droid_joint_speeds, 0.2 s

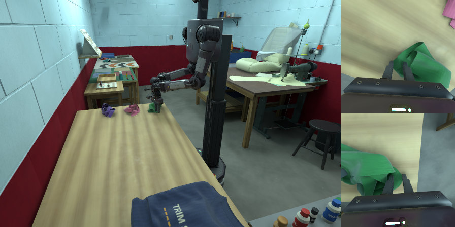R joints -13 5 0 91 -20 -78 12, 368 -227 814, 0 0 -100, 15 -99 0, 23. L joints 6 -7 -43 69 2 -78 69, 370 -65 814, 0 -1 -100, 46 -89 0, 26. Torso joints 911. Base. Camera 511 1380 1463, -16 -89 -42, -99 17 0

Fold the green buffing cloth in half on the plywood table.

[0.00, 0.00, 0.00, 0.00, 0.00, 0.00, 0.00, 0.84, 0.02, 0.02, -0.05, -0.02, 0.03, 0.02, 0.02, 0.79, 0.000, 0.000, 0.000, 0.00]
